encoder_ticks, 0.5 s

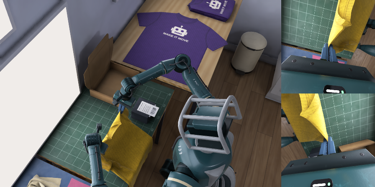R joints 117 30 -116 91 -65 68 -38, 513 -104 183, 11 17 -98, 99 2 11, 3. L joints 96 45 -84 97 99 -83 -35, 503 159 190, 12 -27 -96, -99 -7 -10, 3. Torso joints 265. Base. Camera 67 729 1579, 23 -56 -79, -89 -45 6
3384,2387,732,3084,1307,2818,1610,3,3136,2563,1089,3149,3177,1107,1655,3,265,0,0,2048

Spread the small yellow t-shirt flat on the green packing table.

3330,2348,709,3003,1282,2774,1572,0,3096,2520,1070,3067,3125,1149,1609,6,265,0,0,2048
